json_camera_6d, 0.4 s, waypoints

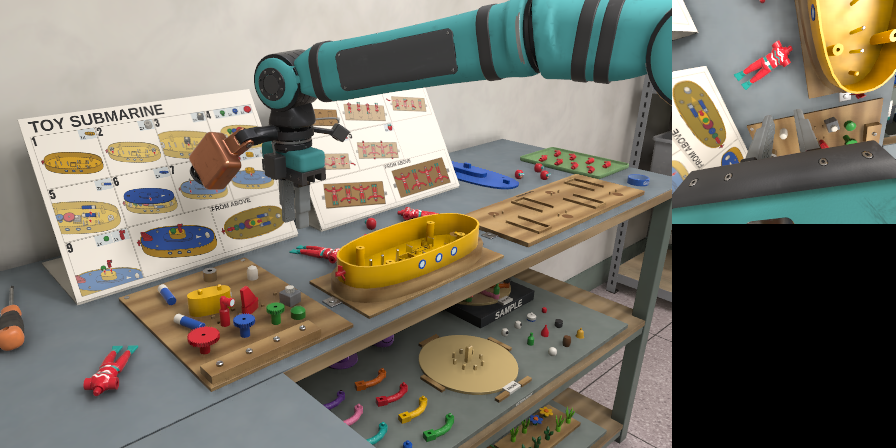R -67 -11 1002, 2 93 38, 64 28 -72, 28. Base. Camera 460, -1 -93 -38
{"arm": {"position": [-0.067, -0.011, 1.002], "rotation": [0.770, -0.251, 0.587, 0.638, 0.281, -0.717], "gripper": 0.028}, "base": [0.000, 0.000, 0.000]}

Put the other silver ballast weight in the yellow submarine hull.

{"arm": {"position": [-0.205, 0.033, 0.979], "rotation": [0.769, -0.246, 0.590, 0.639, 0.285, -0.714], "gripper": 0.028}, "base": [0.000, 0.000, 0.000]}
